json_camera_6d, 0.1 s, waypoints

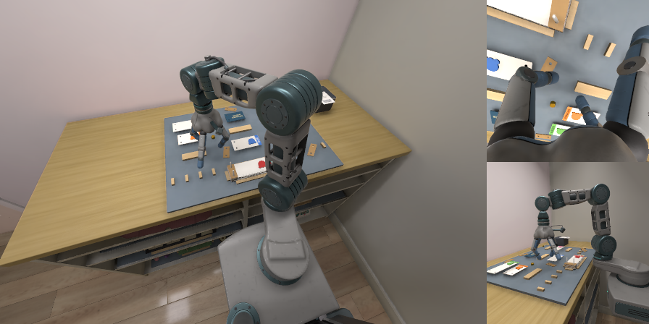R -128 -76 681, 0 61 79, -98 -15 12, 51, tips 0 -35 157, 124 0 138, 0 35 157, -124 0 138. Base. Head -17 53. Camera 1545, 0 -60 -80
{"arm": {"position": [-0.128, -0.076, 0.681], "rotation": [-0.189, 0.780, -0.597, -0.982, -0.149, 0.116], "gripper": 0.051, "thumb": [0.000, -0.035, 0.157], "index": [0.124, 0.000, 0.138], "middle": [0.000, 0.035, 0.157], "ring": [-0.124, 0.000, 0.138]}, "base": [0.000, 0.000, 0.000], "head": [-0.290, 0.927]}

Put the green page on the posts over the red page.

{"arm": {"position": [-0.169, -0.111, 0.716], "rotation": [-0.472, 0.701, -0.534, -0.881, -0.385, 0.273], "gripper": 0.051, "thumb": [0.000, -0.035, 0.157], "index": [0.124, 0.000, 0.139], "middle": [0.000, 0.035, 0.157], "ring": [-0.124, 0.000, 0.138]}, "base": [0.000, 0.000, 0.000], "head": [-0.297, 0.918]}
